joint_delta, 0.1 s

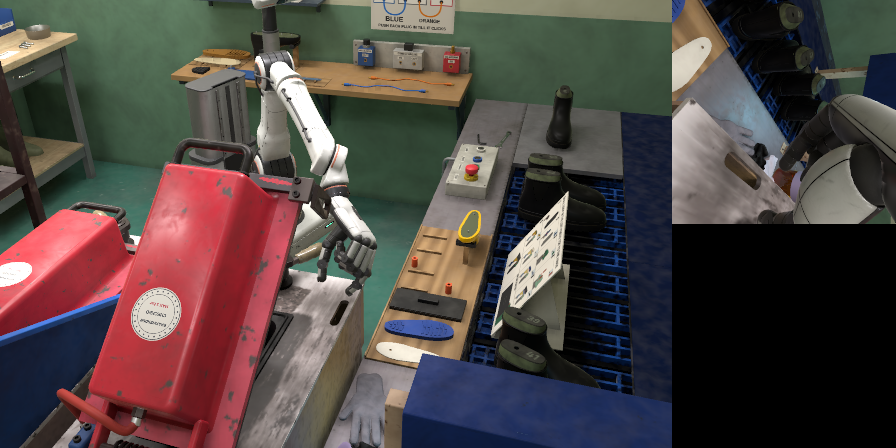R joints 30 8 101 -19 31 -54, 597 -374 998, -4 -63 -77, 98 13 -17, 33, tips 21 29 177, 22 104 178, 9 62 105, -14 57 94, -30 55 84. Torso joints 400. Base. Camera 1408 -1386 1947, -53 67 -52, 79 61 -3

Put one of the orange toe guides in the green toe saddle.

R430483529367520680499t501501500i500500500m500500500r500500499l500500500 B500500500
